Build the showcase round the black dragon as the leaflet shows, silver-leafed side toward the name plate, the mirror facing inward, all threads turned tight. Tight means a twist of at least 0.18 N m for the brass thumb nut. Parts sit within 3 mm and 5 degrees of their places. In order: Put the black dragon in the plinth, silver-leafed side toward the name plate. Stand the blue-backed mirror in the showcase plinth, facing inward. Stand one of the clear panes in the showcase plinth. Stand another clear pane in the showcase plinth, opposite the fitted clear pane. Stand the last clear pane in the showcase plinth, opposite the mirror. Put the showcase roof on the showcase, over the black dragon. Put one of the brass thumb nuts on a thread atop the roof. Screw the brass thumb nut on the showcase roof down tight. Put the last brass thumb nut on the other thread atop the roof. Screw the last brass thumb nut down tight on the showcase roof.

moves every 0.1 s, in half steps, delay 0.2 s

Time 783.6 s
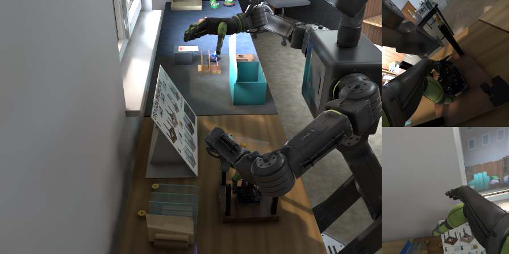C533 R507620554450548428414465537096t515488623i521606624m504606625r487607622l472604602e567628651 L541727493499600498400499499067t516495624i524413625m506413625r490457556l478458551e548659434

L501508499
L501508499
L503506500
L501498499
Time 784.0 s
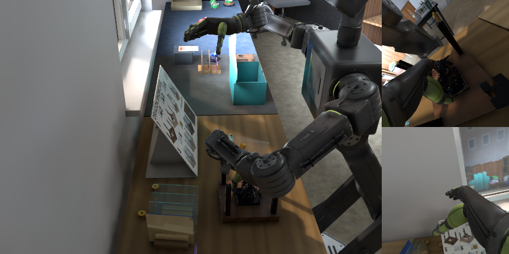C533 R507620554450548428414465537096t515488623i521606624m504606625r487607622l472604602e567628651 L542729493499600498400499499067t516495624i524413625m506414625r490457556l478458551e548660435

hold
hold
L503498500
hold
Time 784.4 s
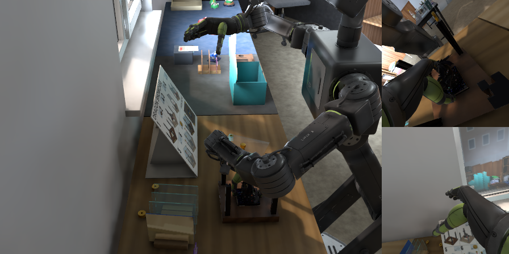C533 R507620554450548428414465537096t515488623i521606624m504606625r487607622l472604602e567628651 L542729493499600498400499499067t516495624i524413625m506414625r490457556l478458551e548660435

Lt501468496
Lt500482499i499509499m500508499
Lt500498500i500501500m500501500
Lt500502500i500498500m500498500
Lt500503500i500496500m500496500
Lt500507500i500491500m500490500r500501502l500501501
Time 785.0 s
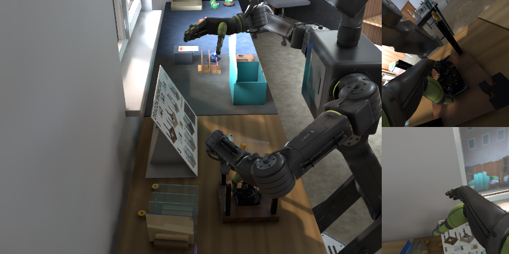C533 R507620554450548428414465537096t515488623i521606624m504606625r487607622l472604602e567628651 L542729493499600498400499499069t516497624i523413625m506413625r490457556l478458551e548660435

Li500492500m500489500r500501504l501502503
Lt499504500m500490500l501502506
Lt499500500r500501506l500501504
Lm500501500r500500504
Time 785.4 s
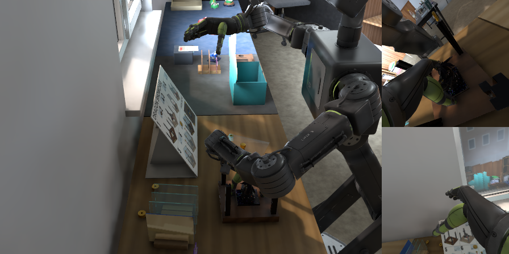C533 R507620554450548428414465537096t515488623i521606624m504606625r487607622l472604602e567628651 L542729493499600498400499499084t516504624i524404625m507404625r490458558l478459552e548660435

Lr500499503l500500502
Lm500503500r500500502
hold
Ll501500501
